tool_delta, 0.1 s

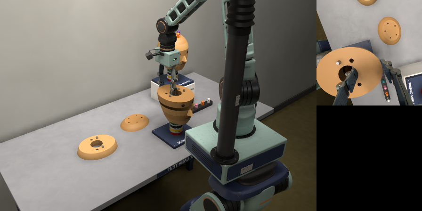R 30 637 1234, 0 100 0, -62 0 79, 65. Base. Camera 851, -1 50 86, 100 1 0

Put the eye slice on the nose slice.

R495499507501500500490 B500500500
